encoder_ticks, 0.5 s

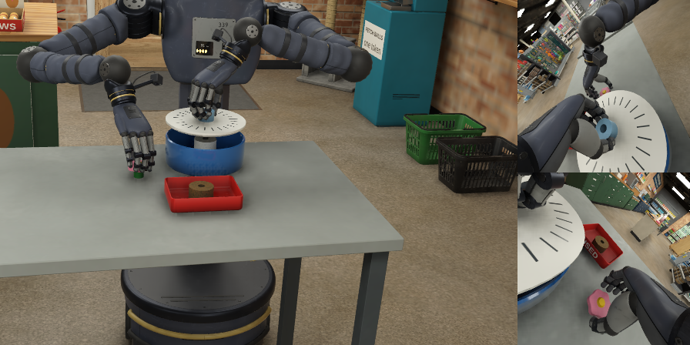R joints 58 53 -58 108 59 -66 23, 563 -206 40, 0 0 -100, 90 44 0, 58, tips 15 10 124, 21 84 126, 4 82 126, -12 83 121, -27 84 109. L joints 81 25 -72 111 71 -72 24, 467 -46 134, 1 0 -100, -50 87 -1, 32, tips 15 -23 124, 20 -70 125, 4 -70 125, -12 -65 122, -28 -66 109. Torso joints 639. Base. Camera 2189 -208 692, -91 16 -38, 15 99 7
2706,2653,1386,3272,2723,1301,2315,58,15,10,124,21,84,126,4,82,126,-12,83,121,-27,84,109,2965,2333,1226,3308,2861,1234,2324,32,15,-23,124,20,-70,125,4,-70,125,-12,-65,122,-28,-66,109,639,0,0,2048

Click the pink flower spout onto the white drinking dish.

2699,2653,1384,3271,2717,1308,2315,42,15,17,124,21,74,126,4,71,126,-12,74,121,-27,74,109,2963,2333,1224,3308,2858,1236,2324,17,16,-39,120,21,-61,123,4,-62,123,-12,-65,122,-27,-66,109,639,0,0,2048
